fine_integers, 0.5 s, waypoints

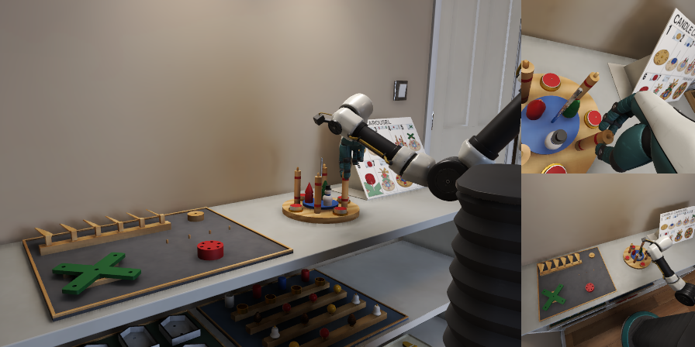R 531 -306 948, -2 3 -100, 46 -89 -4, 16, tips 15 31 125, 24 62 125, 7 62 125, -9 40 59, -21 39 53. Base. Camera 33 871 1205, 56 -81 -20, -82 -57 0
53090,-30584,94779,-30166,-7327,190,1634,1470,3080,12451,2368,6234,12540,657,6194,12491,-929,3973,5887,-2139,3934,5329,0,0,0

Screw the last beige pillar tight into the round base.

52990,-30677,94846,-21836,-22172,-99,1900,1422,3041,12434,2382,6417,12537,659,6375,12499,-929,3974,6096,-2144,3919,5645,9,14,-1
